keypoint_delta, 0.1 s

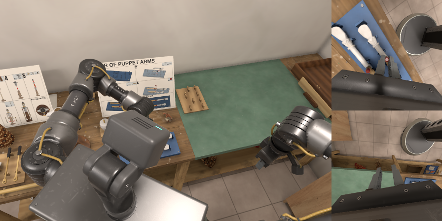R 382 735 335, 0 100 0, -84 0 -54, 28. L -33 988 504, 13 99 -7, -51 1 -86, 11. Base. Camera 1047, 4 80 60, 100 -5 0

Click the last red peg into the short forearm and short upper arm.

R499500500 L498503501503500508492501490 B500500500
